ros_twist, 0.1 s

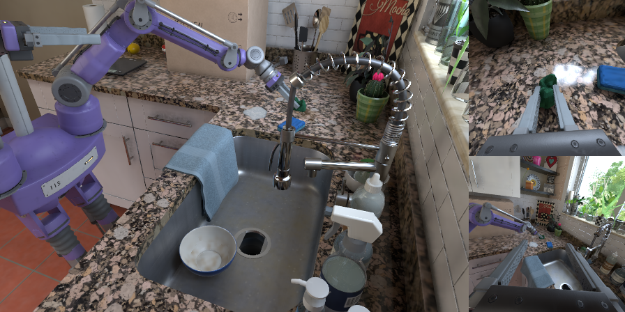R 349 -85 568, 52 84 -15, 85 -52 6, 80. L 687 519 214, 77 -1 -64, -1 -100 1, 24. Camera 844 -571 722, -29 77 -57, 93 36 0

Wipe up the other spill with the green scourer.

right_twist: {linear: {x: 0.000, y: 0.000, z: 0.000}, angular: {x: 0.00, y: 0.00, z: 0.00}}
right_gripper: {position: 0.080}
left_twist: {linear: {x: -0.037, y: 0.062, z: 0.068}, angular: {x: 0.00, y: 0.00, z: 0.00}}
left_gripper: {position: 0.020}
